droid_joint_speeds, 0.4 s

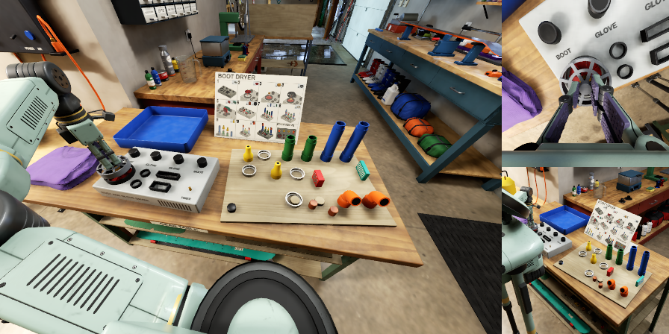R joints -90 108 90 61 74 99 57, 557 537 139, 0 0 -100, -49 -87 0, 20. Torso joints 607. Base. Camera 235 12 518, 69 11 -72, 16 -99 0

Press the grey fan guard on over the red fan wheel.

[-0.02, -0.07, 0.03, 0.07, 0.04, -0.08, -0.03, 0.90, 0.000, 0.000, 0.000, 0.000]
